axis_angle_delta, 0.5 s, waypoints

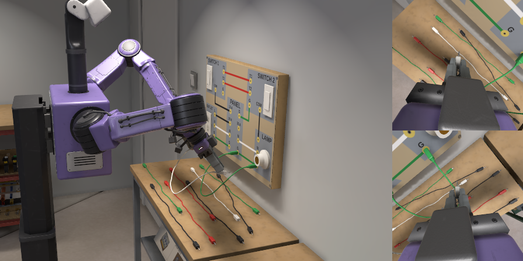R 507 -134 1012, 54 -20 -82, -41 -91 -5, 12. L 502 145 1011, 48 32 -82, 56 -83 0, 12. Camera -63 -1507 1563, 32 91 -27, 94 -33 2

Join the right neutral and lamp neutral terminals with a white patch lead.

right position: 7.8 0.5 4.9; rotation: -0.11 0.09 0.99 23.7; gripper: 0.0
left position: 8.0 -10.3 4.9; rotation: 0.00 -0.01 -1.00 28.8; gripper: 0.0
